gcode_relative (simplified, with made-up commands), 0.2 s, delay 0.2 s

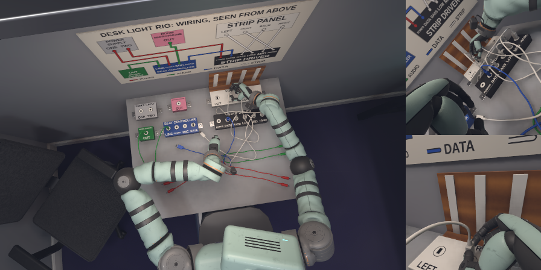R 714 -74 50, 4 74 -67, 100 -2 4, 4, tips 15 27 91, 15 49 92, 6 38 53. L 473 35 120, 0 0 -100, -99 17 0, 11, tips 14 -23 91, 14 -57 91, 5 -36 62. Base. Camera 358 86 1150, 17 -1 -99, -15 -99 -2

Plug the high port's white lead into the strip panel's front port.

T1 G91 G1 X0.0 Y0.0 Z0.0 A0.0 B0.0 C0.0 S0.0
T1 M100 (thumb) -0.5 3.4 -1.9
T1 M100 (index) 0.6 -2.9 -1.1
T2 G91 G1 X0.0 Y0.0 Z0.0 A0.0 B0.0 C0.0 S11.0
